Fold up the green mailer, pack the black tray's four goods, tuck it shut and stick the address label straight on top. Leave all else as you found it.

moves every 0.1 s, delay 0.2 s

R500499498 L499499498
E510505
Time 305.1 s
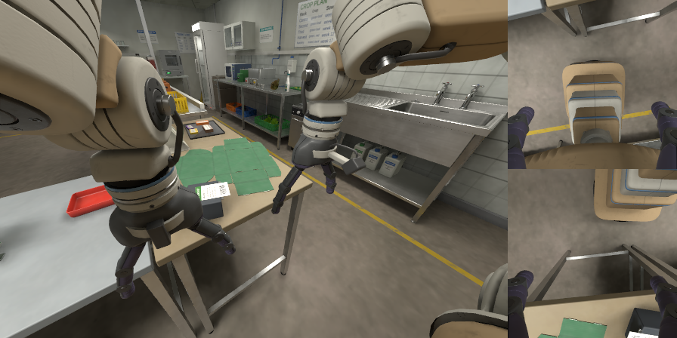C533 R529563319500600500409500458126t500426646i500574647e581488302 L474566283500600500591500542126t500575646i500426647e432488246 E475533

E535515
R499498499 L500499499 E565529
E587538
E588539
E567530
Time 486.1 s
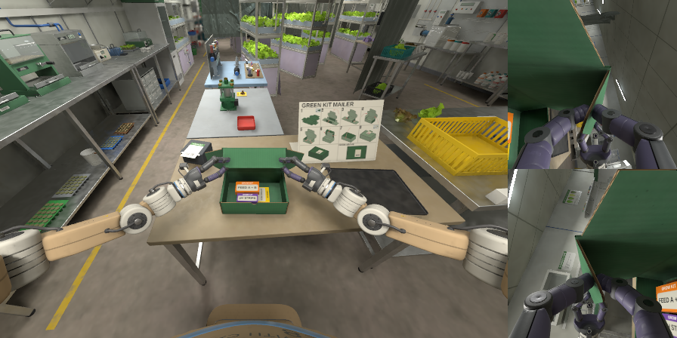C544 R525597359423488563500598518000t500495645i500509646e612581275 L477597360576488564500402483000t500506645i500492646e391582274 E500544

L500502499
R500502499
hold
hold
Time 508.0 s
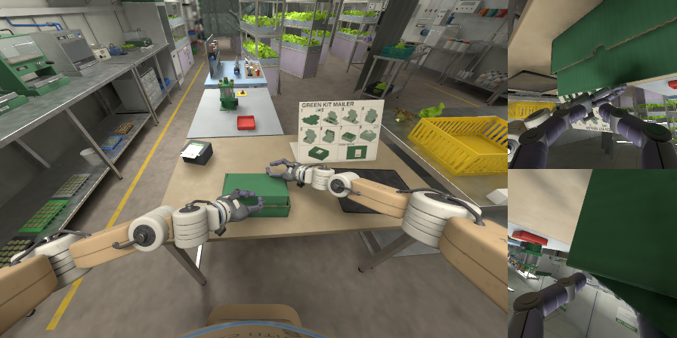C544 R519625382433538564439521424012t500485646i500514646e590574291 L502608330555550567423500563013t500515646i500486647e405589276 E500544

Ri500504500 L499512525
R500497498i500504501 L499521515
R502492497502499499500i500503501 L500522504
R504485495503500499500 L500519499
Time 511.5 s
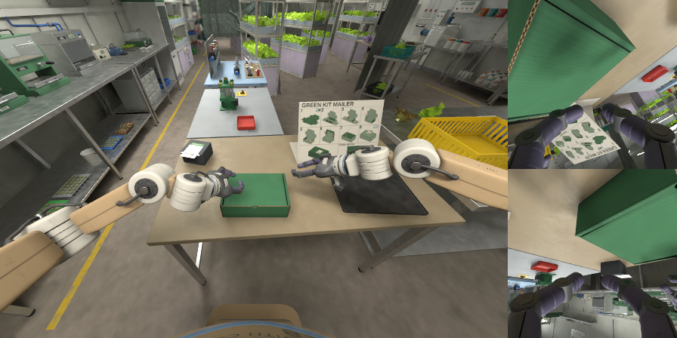C544 R540604358444562555430500429019t500482646i500518647e620555282 L483608351532561572435459564020t500519646i500482647e406580285 E500544

L458500526505501520500
L458500526505502520500
L457501527505502520500
L457501528505501520500
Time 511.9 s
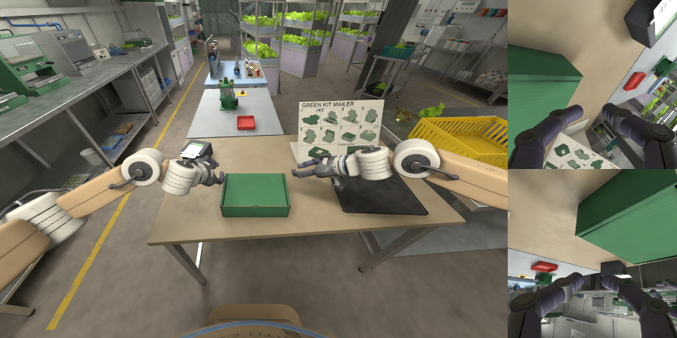C544 R540604358444562555430500429019t500482646i500518647e620555282 L466608362516563576451438561020t500519646i500482647e402572288 E500544

L458500527505501519500
L458500526505501519500
L457500526506502520500
L457501526506502520500
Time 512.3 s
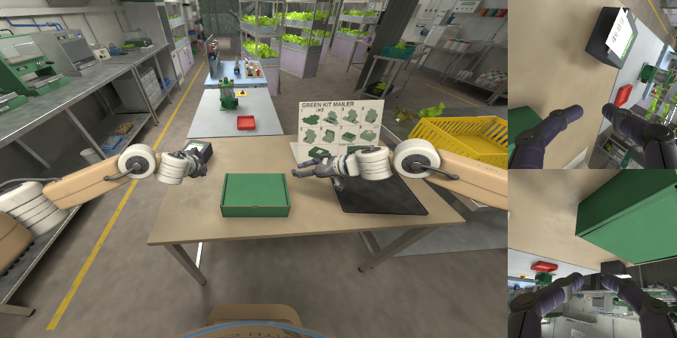C544 R540604358444562555430500429019t500482646i500518647e621555282 L448609374500560580472424558020t500519646i500482647e397565289 E500544

L458501526505502519500
L460501525505501519500
L463501523505501517500
L469500520505501515500
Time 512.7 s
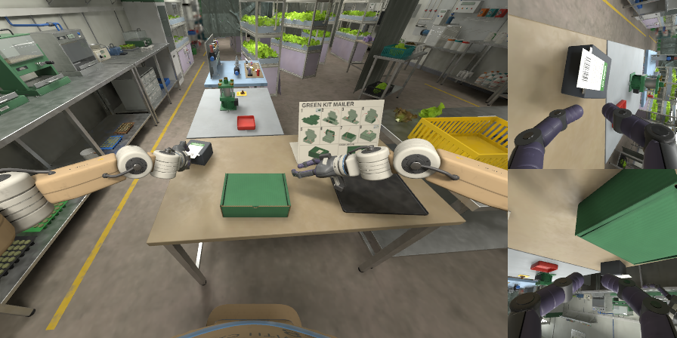C544 R540604358444562555430500429019t500482646i500518647e621555282 L430610386487553584496415553020t500519646i500482647e394560289 E500544

L481499512503501509500
L493499503
hold
hold
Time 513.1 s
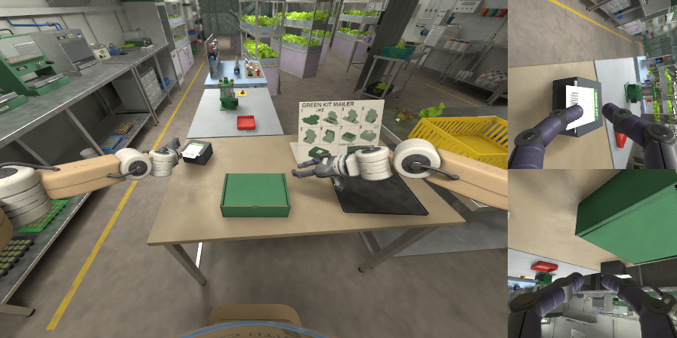C544 R540604358444562555430500429019t500482646i500518647e621555282 L419610393479546586512413549020t500519646i500482647e395557291 E500544

L500512501
L500526504
L501536506500501500500
L502537509
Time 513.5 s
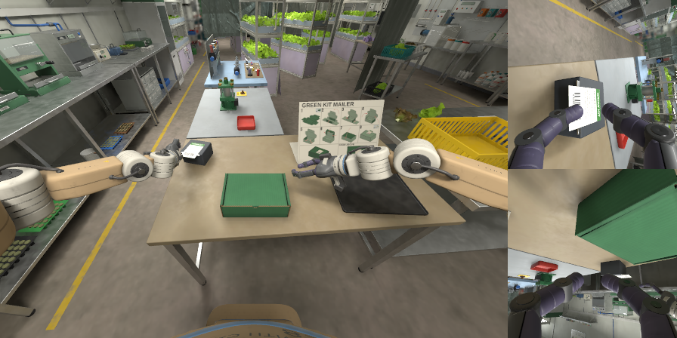C544 R540604358444562555430500429019t500482646i500518647e621555282 L419614394479546586511413549020t500519646i500482647e396558291 E500544

L503530514
L505518519
L505507520
L505502517
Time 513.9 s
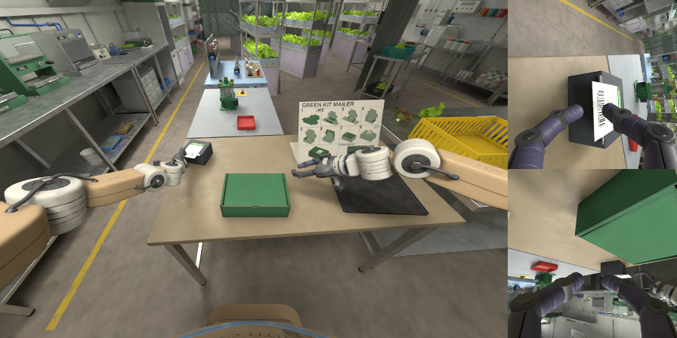C544 R540604358444562555430500429019t500482646i500518647e621555282 L420627399480546587512413548020t500519646i500482647e406566293 E500544

L503498508
hold
hold
L499498497
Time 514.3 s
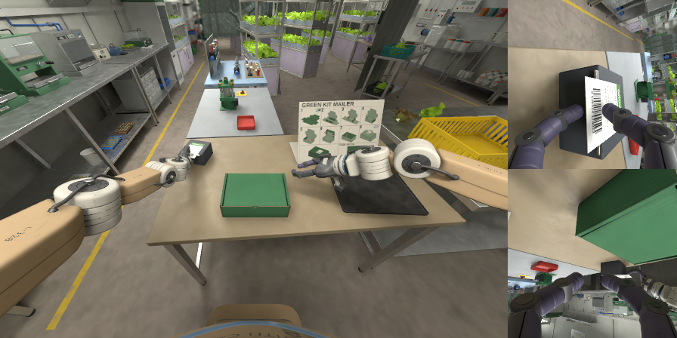C544 R540604358444562555430500429019t500482646i500518647e620555281 L422629405480546587512413548020t500519646i500482647e421569295 E500544

hold
hold
hold
hold
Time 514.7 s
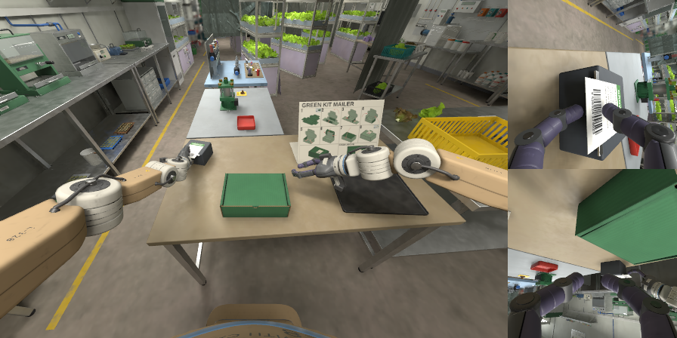C544 R540604358444562555430500429019t500482646i500518647e621555281 L422629406480546587512413548020t500519646i500482647e422569295 E500544

Lt500494500i500505500
hold
Lt500494500i500505500
Lt500494500i500505500
Lt500494500i500505500
Lt500494500i500505500
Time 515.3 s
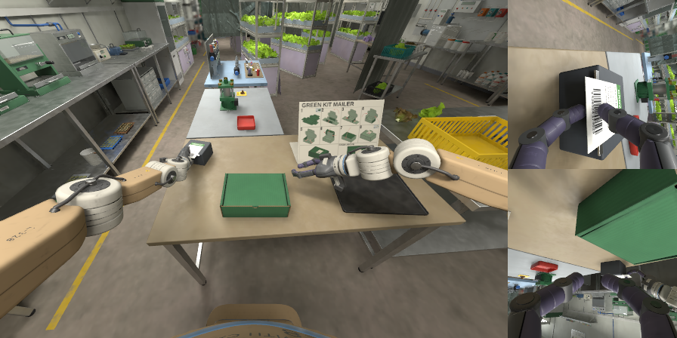C544 R540604358444562555430500429019t500482646i500518647e621555282 L422629406480546587512413549010t500513646i500486647e422569295 E500544

Lt500500499i500505500
Li500505500
Lt500495498i500503499
Lt500490497i500507496
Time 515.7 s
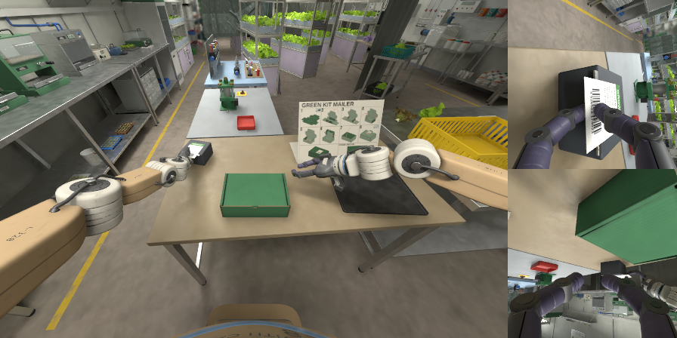C544 R540604358444562555430500429019t500482646i500518647e620555282 L422629406480546587512413548002t500510647i500492647e422569296 E500544

Lt500491497i500505496
Lt500492497i500507496
Lt500491497i500509496
Lt500491496i500510495
L499495493t500490495i500512494
L497488486t500489495i500513494
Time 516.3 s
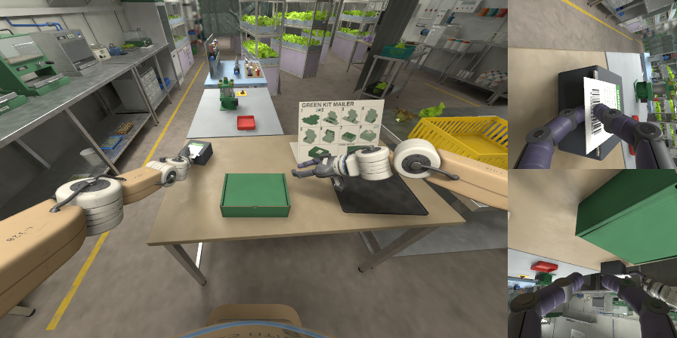C544 R540604358444562555430500429019t500482646i500518647e620555281 L422629406480545587512413548000t500508646i500493646e422569295 E500544

L495478478t500488495i500514493
L493464472t500488495
L497456471500501500500
L506455469500502500500
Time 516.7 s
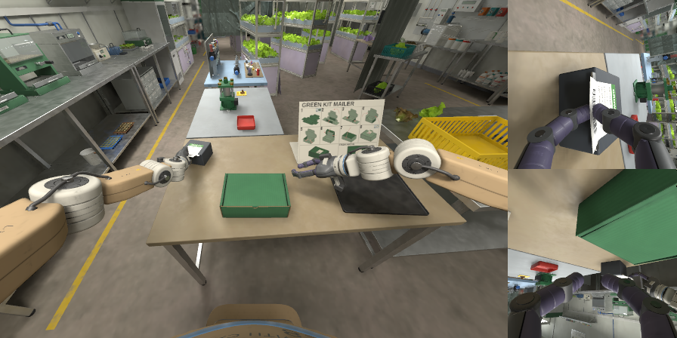C544 R540604357444562555430500429019t500482646i500518647e621555281 L421625401480546587512413549000t500507646i500495645e410565294 E500544

L520464467501503500500e476481493
L534477467501504499500
L544489467501505499500
L548494469502505499500
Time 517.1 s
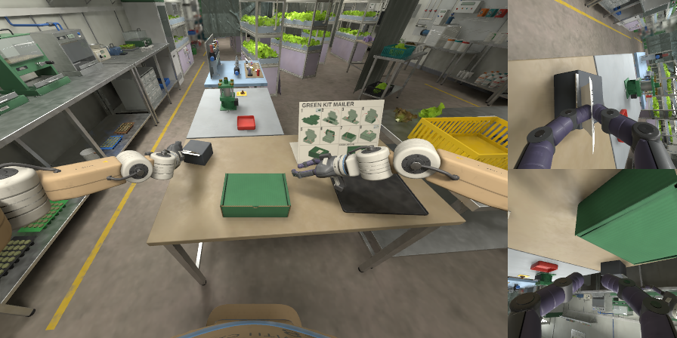C544 R540604358444562555430500429019t500482646i500518647e621555282 L424610390482545587513413548000t500506646i500494646e394556290 E500544

L549496468502506500500
L549497468501506500500
L549497468501506500500
L549496469502505499500t500491496i500511495
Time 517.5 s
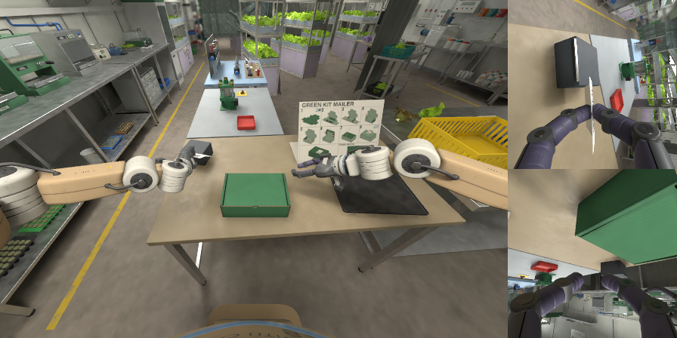C544 R540604358444562555430500429019t500482646i500518647e621555282 L442607377489544589516412545000t500506646i500494646e395557291 E500544

L548497469502505499500t500494497i500506497
L548497469501506499500t500495498i500505498
L546497470501506500500
L545497471501505500500
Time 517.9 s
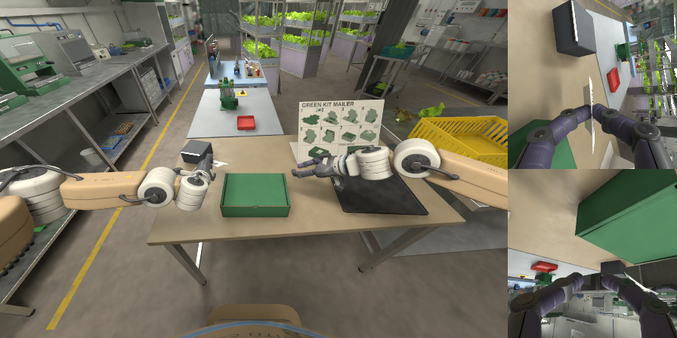C544 R540604358444562555430500429019t500482646i500518647e620555282 L463606365496542591518411542000t500506646i500494646e403560294 E500544

L540498474501504499500
L534497477501504499500
L524497484501503500500
L511498492501502500500
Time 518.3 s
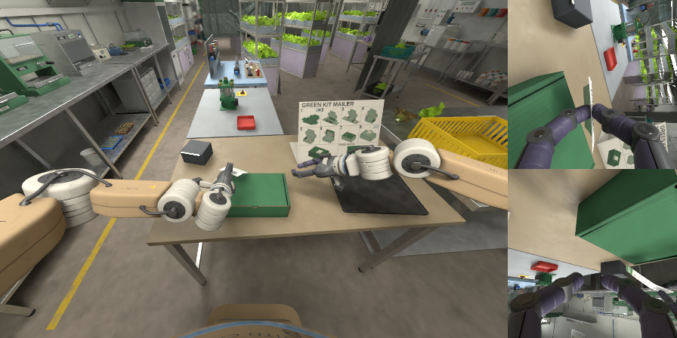C544 R540604358444562555430500429019t500482646i500518647e620555282 L481605354503541591521410539000t500506646i500493646e414564296 E500544

L501499498
L498499499
hold
B500497502
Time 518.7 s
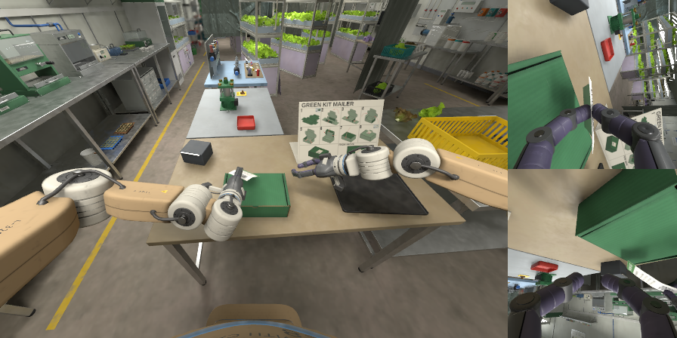C544 R540604358444562555430500429019t500482646i500518647e620555282 L488605350506540592522410538000t500506646i500493646e419564297 E500544

B500490509
B499479520
B499467532
B500456542
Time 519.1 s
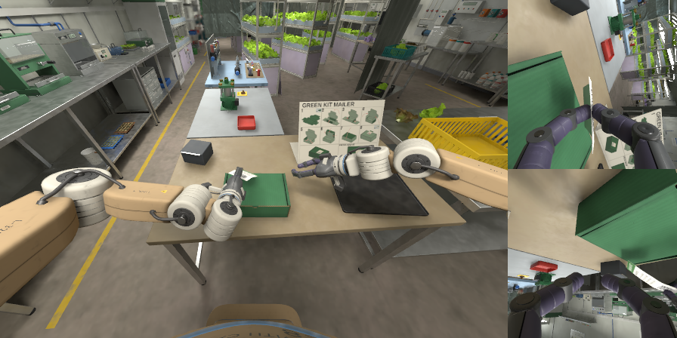C544 R540604358444562555430500429019t500482646i500518647e621555282 L488605350506540592522410538000t500506646i500493646e420564297 E500544

B500447550
B500440557
B500435562
B501432565
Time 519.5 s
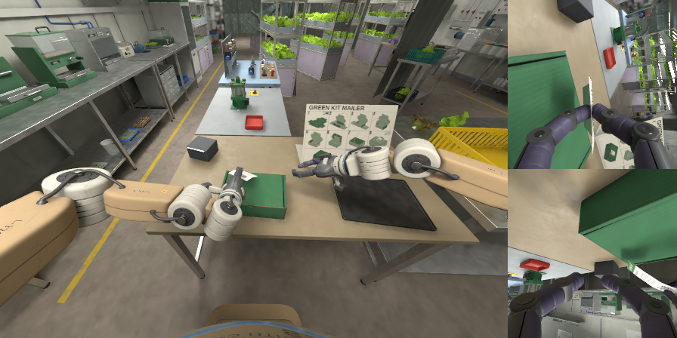C544 R540604358444562555430500429019t500482646i500518647e621555282 L488605350506540592522410538000t500506646i500493646e420564298 E500544

B501429567
B501431565
B501436561
B501441556
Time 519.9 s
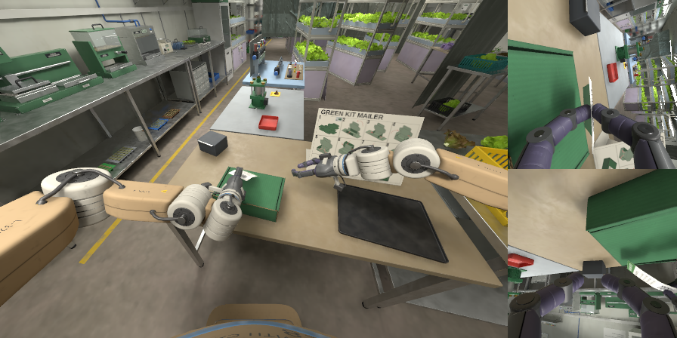C544 R540604358444562555430500429019t500482646i500518647e621555282 L488605350506540592522410538000t500506646i500493646e419564298 E500544

B500447550
B499457541
B499467532
B500478520
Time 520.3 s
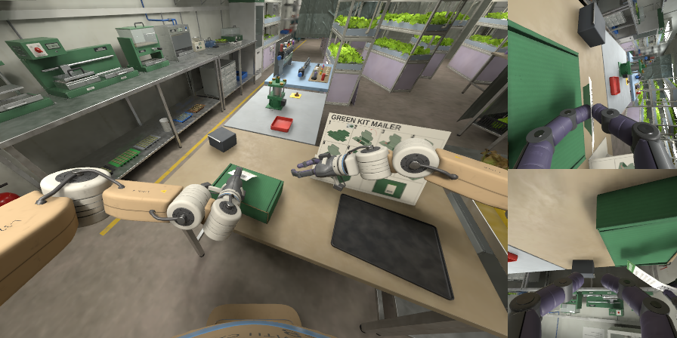C544 R539604358444562555430500429019t500482646i500518647e619555282 L487605350506540592522410538000t500506646i500493646e418564297 E500544

B500491508
hold
hold
hold
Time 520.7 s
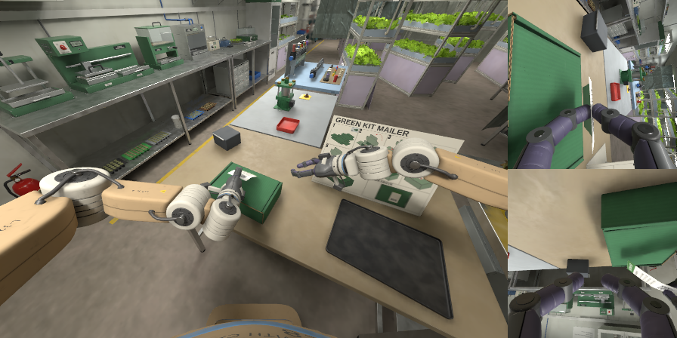C544 R539604358444561555430500429019t500482646i500518647e619555282 L487605350506540592522410538000t500506646i500493646e417564297 E500544

hold
hold
hold
hold
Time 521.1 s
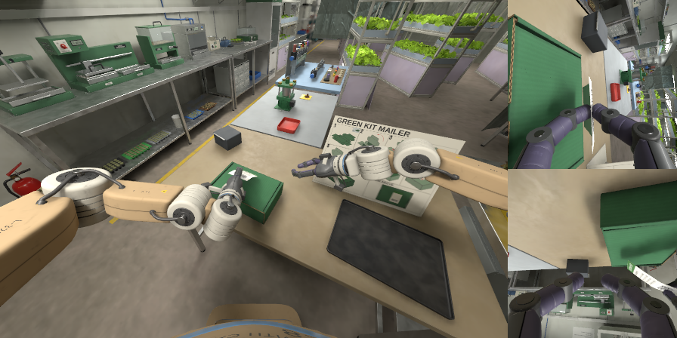C544 R540604358444562555430500429019t500482646i500518647e620555282 L488605350506540592522410538000t500506646i500493646e419564297 E500544

R489500500495504503500i500499500 L499501500
R480502501489508506500t500504499i500493498 L499504501
R475503502487510508500t500502500i500497500 L499507502499501500500
R475502502487510508500t500505499i500493498 L499508502
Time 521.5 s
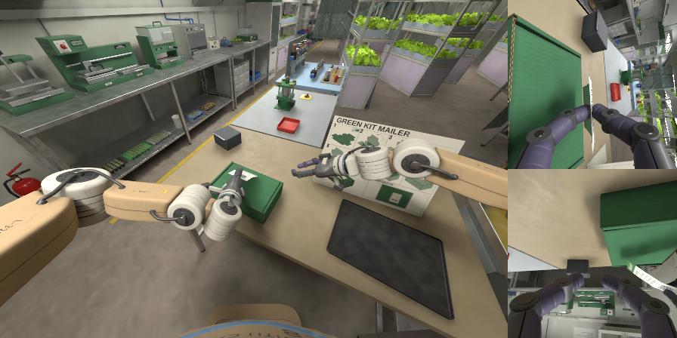C544 R539604358444562555429497430019t500482646i500517647e619555283 L488605350506540592522410538000t500506646i500493646e419564297 E500544

R475503501486510508500t500499501i500501501 L500509501498500500500
R475502501486510508500t500499501 L500509501498500501500
R475503501486510508500i500503501 L500510502
R476503502487510507500 L499509502499501500500
